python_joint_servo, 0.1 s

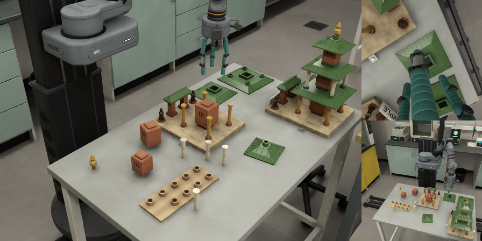R joints -91 57 40 110 -11 36 103, 351 354 125, 0 -2 -100, -97 -23 1, 70. Torso joints 827. Camera 1225 -765 856, -56 60 -57, 73 68 0
arm.servo_j([-1.591, 0.988, 0.692, 1.922, -0.190, 0.628, 1.804])
arm.gripper.move(0.070)
torso.move(0.827)

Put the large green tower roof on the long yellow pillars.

arm.servo_j([-1.556, 0.830, 0.810, 1.729, -0.188, 0.699, 1.793])
